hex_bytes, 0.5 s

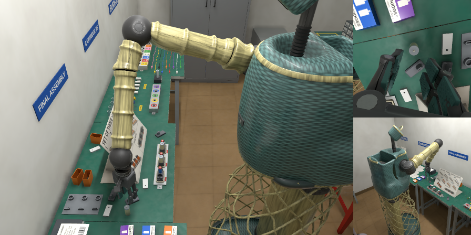R -209 989 759, 1 100 0, -87 0 48, 44. Base. Camera 1104, 0 60 80, 100 0 0

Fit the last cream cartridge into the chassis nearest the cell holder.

8CB7EF93D80C80E84B9C4800800800
